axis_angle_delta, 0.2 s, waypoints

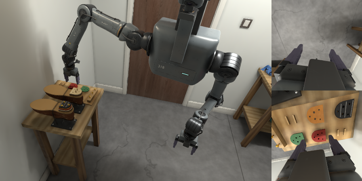R 67 -729 82, 0 1 -100, 16 -99 -1, 80. L 260 188 78, 0 0 -100, 0 -100 0, 94. Base. Camera 956 88 1014, -72 -24 -65, -39 92 9

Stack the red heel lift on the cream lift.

right position: -0.8 -0.7 -1.0; rotation: -0.68 -0.12 -0.72 0.6
left position: 0.0 0.0 0.0
base: 0.0 0.0 0.0
